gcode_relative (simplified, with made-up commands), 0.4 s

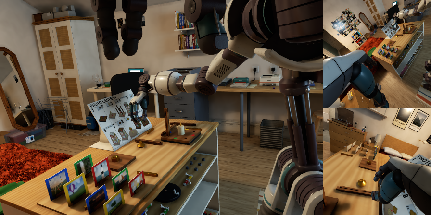R 583 -651 141, -10 26 -96, 53 83 17, 32, tips 22 32 153, 34 84 154, 9 84 154. L 247 454 572, 0 0 -100, -71 70 0, 119, tips 22 14 152, 30 -130 154, 6 -130 154. Base. Camera 202 705 568, 17 -95 -25, -98 -16 -8

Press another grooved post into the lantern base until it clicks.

T1 G91 G1 X11.5 Y24.1 Z-31.2 A-11.1 B-4.4 C9.4 S31.8
